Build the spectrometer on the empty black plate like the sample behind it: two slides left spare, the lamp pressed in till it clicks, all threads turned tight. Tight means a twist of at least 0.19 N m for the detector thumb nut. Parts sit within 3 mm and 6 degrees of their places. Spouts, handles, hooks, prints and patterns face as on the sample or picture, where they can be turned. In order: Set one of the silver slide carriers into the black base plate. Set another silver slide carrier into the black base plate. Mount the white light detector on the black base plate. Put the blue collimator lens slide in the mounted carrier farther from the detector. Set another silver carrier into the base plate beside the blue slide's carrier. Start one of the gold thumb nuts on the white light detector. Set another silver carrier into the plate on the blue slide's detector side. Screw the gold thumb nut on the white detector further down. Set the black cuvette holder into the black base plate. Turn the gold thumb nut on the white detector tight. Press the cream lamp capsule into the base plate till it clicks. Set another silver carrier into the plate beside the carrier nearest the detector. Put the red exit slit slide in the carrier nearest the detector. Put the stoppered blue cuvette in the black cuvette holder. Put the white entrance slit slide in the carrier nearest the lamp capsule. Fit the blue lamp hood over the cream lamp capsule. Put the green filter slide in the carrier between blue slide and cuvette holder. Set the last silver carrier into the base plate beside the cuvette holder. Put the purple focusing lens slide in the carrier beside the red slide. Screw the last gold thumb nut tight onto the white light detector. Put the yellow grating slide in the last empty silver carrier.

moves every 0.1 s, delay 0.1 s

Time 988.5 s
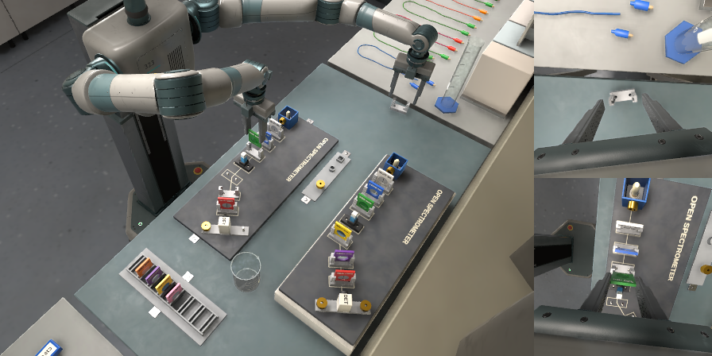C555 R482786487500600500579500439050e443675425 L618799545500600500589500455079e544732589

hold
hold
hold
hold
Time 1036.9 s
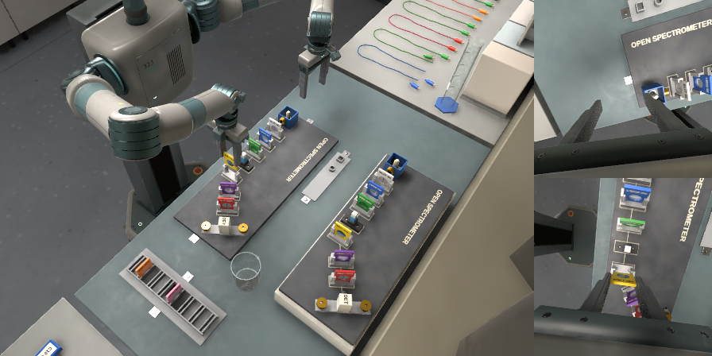C555 R463786463500600500579500439050e423679400 L532780536499600499429499430089e534723620

hold
hold
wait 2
R498500499 L498498499
L497498498
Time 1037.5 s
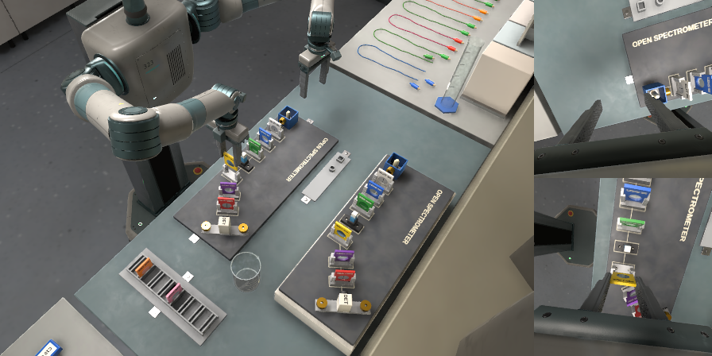C555 R463786463500600500579500439050e423679400 L532780536500600500429499430089e534723621

R497500499 L497499498
L497499498
hold
hold
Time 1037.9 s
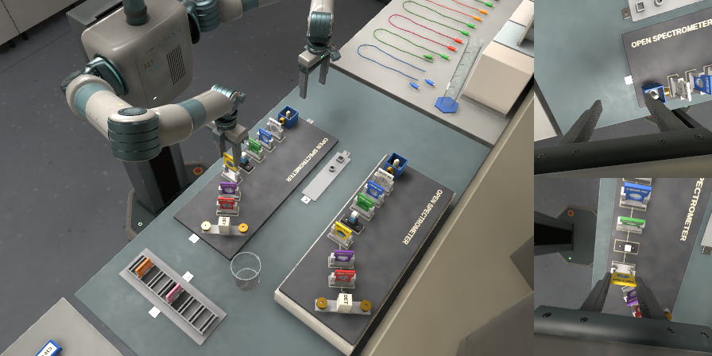C555 R463786463500600500579500439050e422679400 L532780536500600500429500430089e534723620

hold
R499501500500501500500
R500504501
R500505501
R499505500
R499505500
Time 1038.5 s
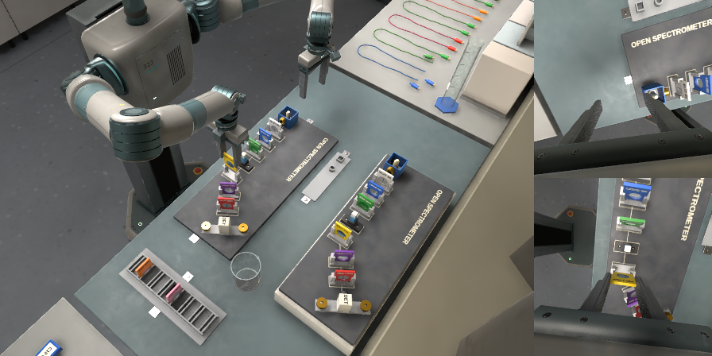C555 R463787463500600500579500438050e423680400 L532780536500600500429499430089e534723620

R498505500
R498504500
R498503500
R499502500
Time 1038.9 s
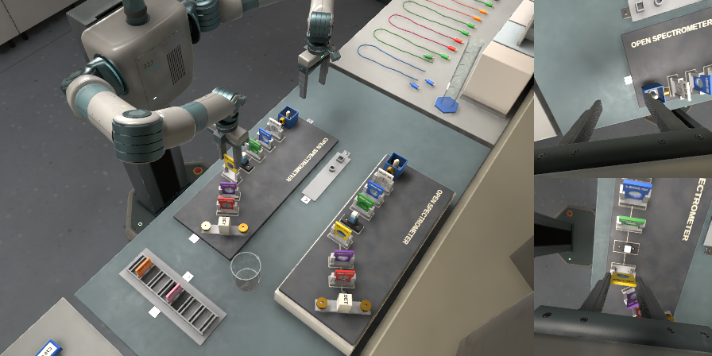C555 R463789463500600500579500438050e424681400 L532780536500600500429499430089e534723620

hold
hold
hold
R498504500
R498509500
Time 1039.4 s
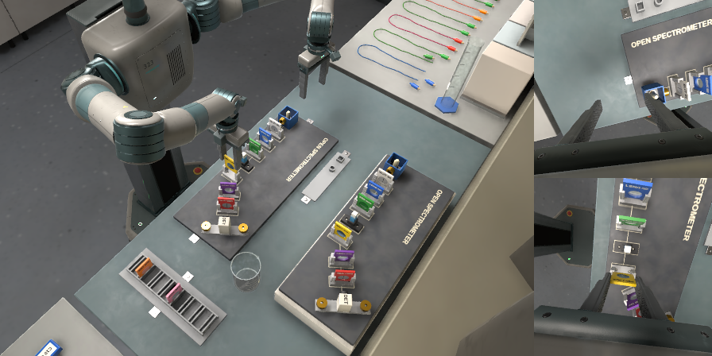C555 R463790463500600500579500438050e424682400 L532780536500600500429499430089e534723620

R498514500
R498515500
R498513500e505508500
R499510500e504506500 Le501497499
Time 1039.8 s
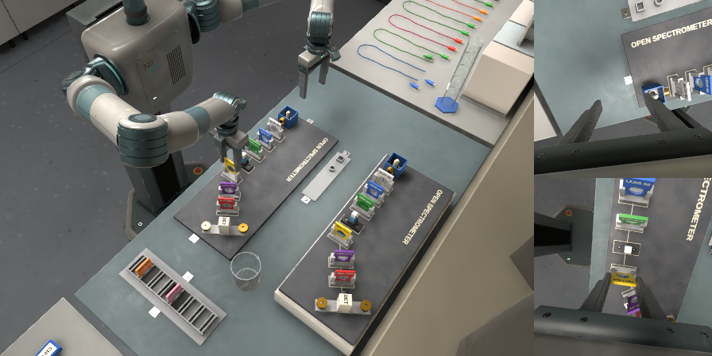C555 R463794463500600500579500438050e426684399 L532780536500600500429499430089e534723620

R499505500e502503500
R499502500500500500512e502503500
Re501503499
hold
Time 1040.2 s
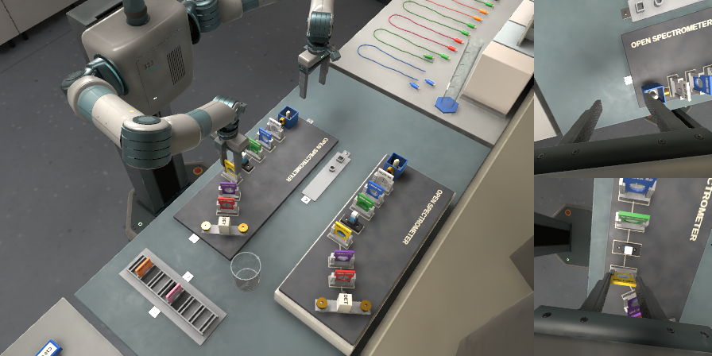C555 R463796463500600500579500438059e427686400 L532780536500600500429499430089e534722620

hold
hold
R498494499
R497486498
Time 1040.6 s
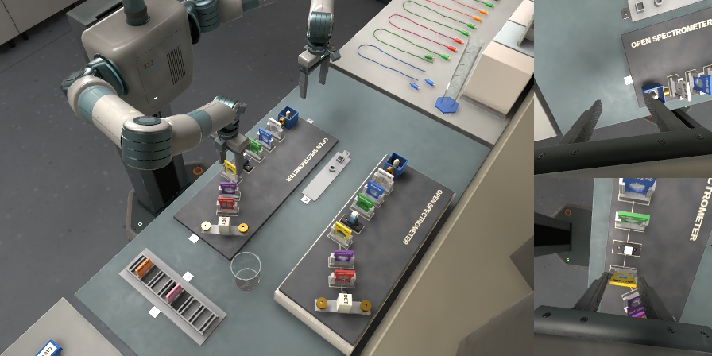C555 R463796463500600500579500438062e427686400 L532780536500600500429499430089e534722620

R494471493e481482495
R490458486e468474491
R483453475e454474483
R477457465e444480477
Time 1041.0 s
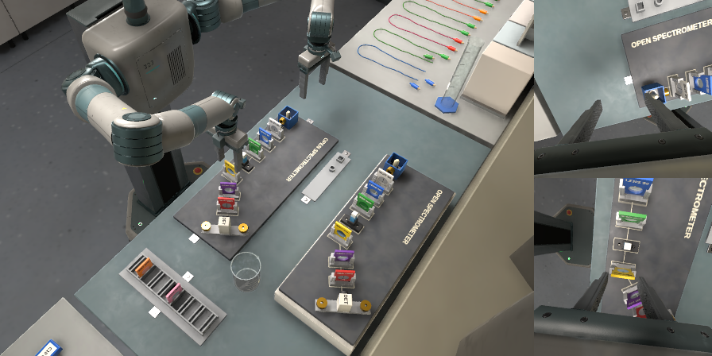C555 R462788461500600500579500438062e422681398 L532780536499600500429499430089e534722620

R472471458e442492473
R471484454e443502472
R470494453e445508474 L499499500
R471498455500500501528e447512476
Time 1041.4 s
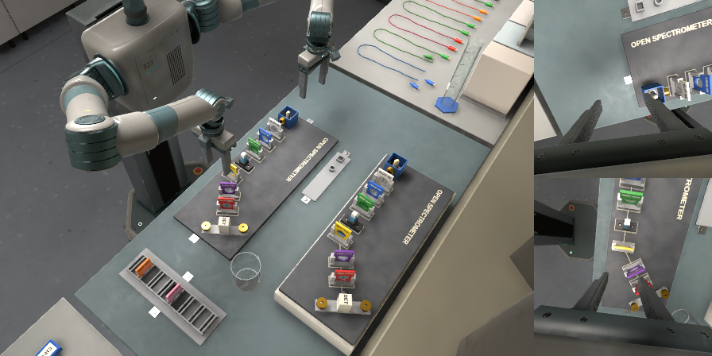C555 R454777448500600500579500438062e402676389 L532779536500600500429499430089e534722620

R473501458e451513479
R476503464e459513484
R483507474
R489509484
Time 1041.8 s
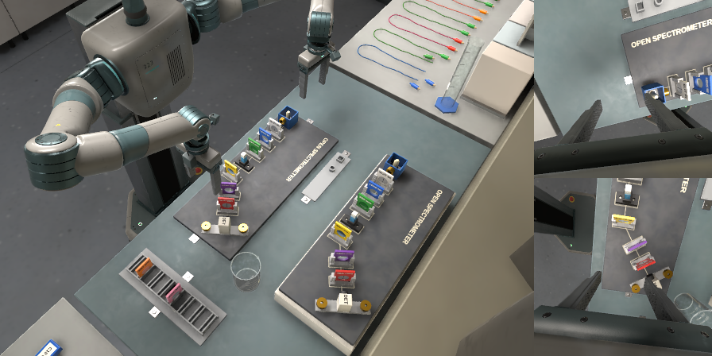C555 R445777433500600501579501438090e384680382 L532779536500600500429499430089e534722620

R495507493
hold
hold
hold
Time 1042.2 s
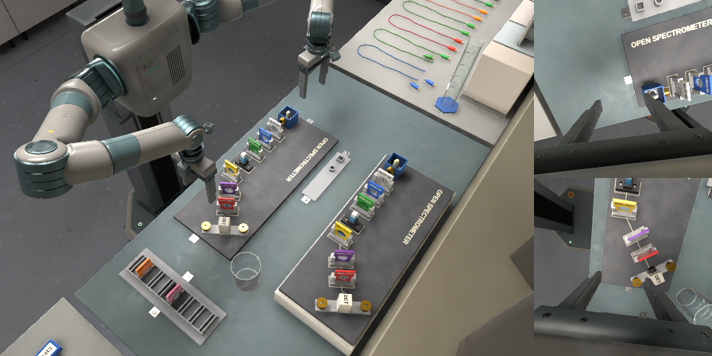C555 R443780429499600500579501438090e380683380 L532780536500600500429499430089e534722620

hold
hold
hold
hold
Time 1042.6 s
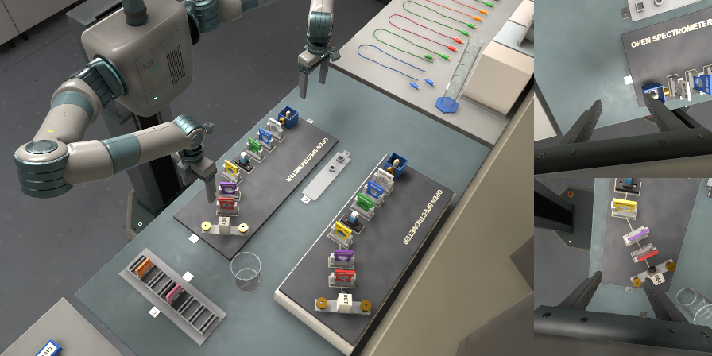C555 R443780429499600500579501438090e380683380 L532780536500600500429500430089e534722620

hold
hold
hold
hold
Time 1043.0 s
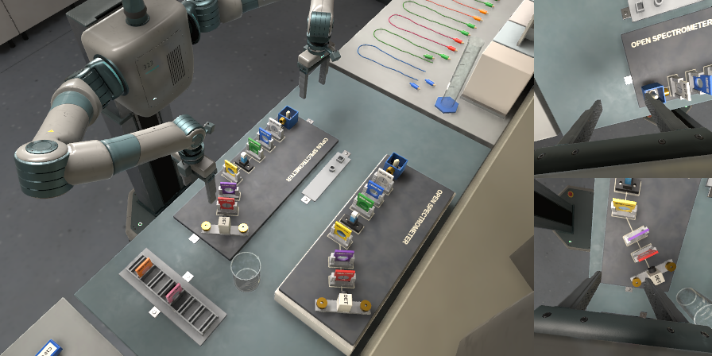C555 R443780429499600500579501438090e380683380 L532780536500600500429500430089e534722620

done
